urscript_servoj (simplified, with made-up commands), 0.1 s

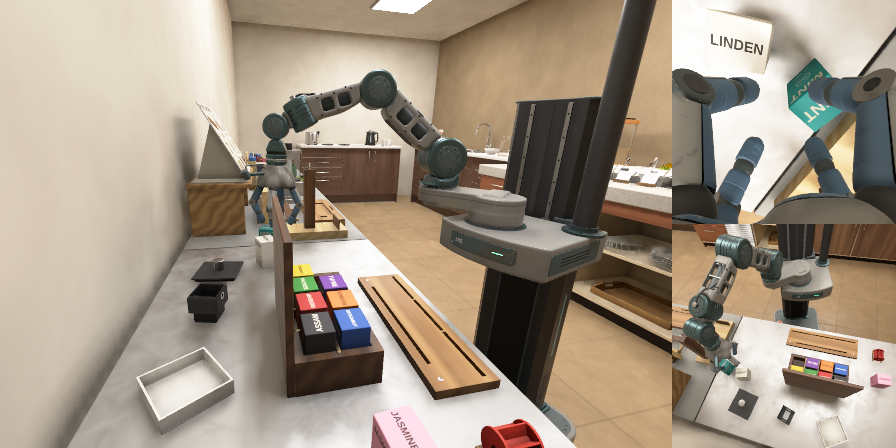R joints 69 -41 41 76 -1 61 96, 547 -374 117, 3 -1 -100, -54 -84 -1, 65, tips 0 -42 158, 42 0 158, 0 42 158, -42 0 158. Torso joints 573. Camera 870 507 376, -49 -82 -28, -86 51 2
servoj([1.2022, -0.7236, 0.7213, 1.3248, -0.0100, 1.0644, 1.6772])
rq_move(151)
set_thumb([0.000, -0.042, 0.158])
set_index([0.042, 0.000, 0.158])
set_middle([0.000, 0.042, 0.158])
set_ring([-0.042, 0.000, 0.158])
set_torso([0.573])

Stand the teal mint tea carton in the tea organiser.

servoj([1.1406, -0.5872, 0.8405, 1.1467, -0.0046, 1.1505, 1.6068])
set_index([0.042, 0.000, 0.157])
